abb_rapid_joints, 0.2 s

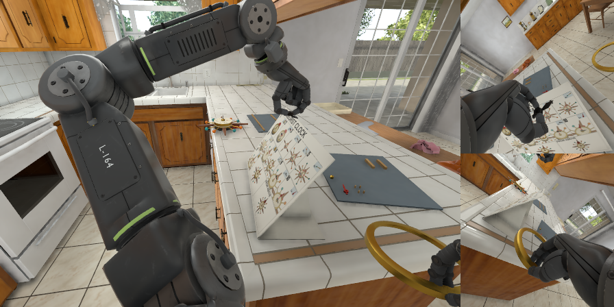R joints 101 16 -77 114 78 -65 41, 388 132 203, 7 12 -99, 45 88 14, 5, tips 13 32 105, 20 49 105, 6 49 106, -8 34 49, -17 32 45. L joints 40 132 -16 105 130 -71 0, 332 454 342, 1 0 -100, -100 0 -1, 5, tips 15 -26 90, 16 -50 92, 5 -37 56, -8 -34 50, -17 -32 45. Torso joints 700. Base. Head 73 29. Camera 78 90 477, 26 84 -48, 96 -30 0
T_ROB_R: MoveAbsJ [101.3,16.2,-77.0,113.6,78.2,-64.6,41.4], vmax, fine, tool0;
T_ROB_R: g_MoveTo 4.7;
T_ROB_R: Set_thumb [12.8,31.6,104.6];
T_ROB_R: Set_index [20.3,48.5,105.1];
T_ROB_R: Set_middle [6.3,49.3,105.6];
T_ROB_R: Set_ring [-8.1,34.1,49.3];
T_ROB_R: Set_little [-17.2,31.7,45.1];
T_ROB_L: MoveAbsJ [40.1,132.3,-16.4,104.7,130.1,-70.8,0.2], vmax, fine, tool0;
T_ROB_L: g_MoveTo 5.4;
T_ROB_L: Set_thumb [15.0,-25.7,90.0];
T_ROB_L: Set_index [15.6,-49.9,91.8];
T_ROB_L: Set_middle [5.3,-37.4,55.6];
T_ROB_L: Set_ring [-8.2,-34.3,50.0];
T_ROB_L: Set_little [-17.4,-32.3,45.3];
Set_torso [699.7];
Set_base [0.0,0.0,0.0];
Set_head [72.7,28.6];

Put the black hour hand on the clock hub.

T_ROB_R: MoveAbsJ [101.2,16.3,-77.0,113.6,78.2,-64.5,41.3], vmax, fine, tool0;
T_ROB_R: g_MoveTo 0.0;
T_ROB_R: Set_thumb [14.6,49.4,97.5];
T_ROB_R: Set_index [18.7,40.5,102.1];
T_ROB_R: Set_middle [5.0,39.3,100.6];
T_ROB_R: Set_ring [-8.3,34.2,49.7];
T_ROB_R: Set_little [-16.8,31.6,45.3];
T_ROB_L: MoveAbsJ [39.9,132.3,-16.4,104.6,130.0,-70.8,0.2], vmax, fine, tool0;
T_ROB_L: g_MoveTo 0.0;
T_ROB_L: Set_thumb [15.4,-28.9,88.9];
T_ROB_L: Set_index [16.1,-46.4,90.3];
T_ROB_L: Set_middle [5.4,-37.5,55.6];
T_ROB_L: Set_ring [-8.4,-34.2,50.0];
T_ROB_L: Set_little [-17.0,-32.2,45.3];
Set_base [-36.5,10.6,-0.7];
